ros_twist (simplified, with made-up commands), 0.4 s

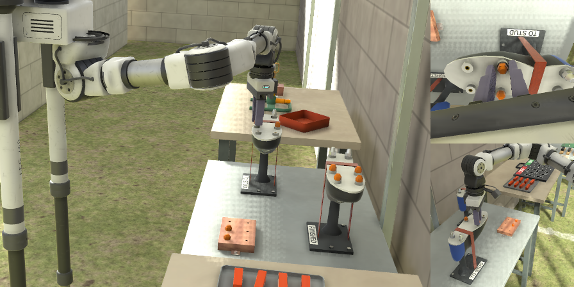R 667 206 913, -1 1 -100, -29 96 1, 22. Base. Camera 694 -1419 1390, -8 94 -32, 99 10 5

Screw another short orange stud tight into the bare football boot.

twist: {linear: {x: 0.000, y: 0.000, z: 0.000}, angular: {x: 0.01, y: -0.03, z: 2.17}}
gripper: {position: 0.022}
cmd_vel: {linear: {x: 0.000, y: 0.000}, angular: {z: 0.000}}
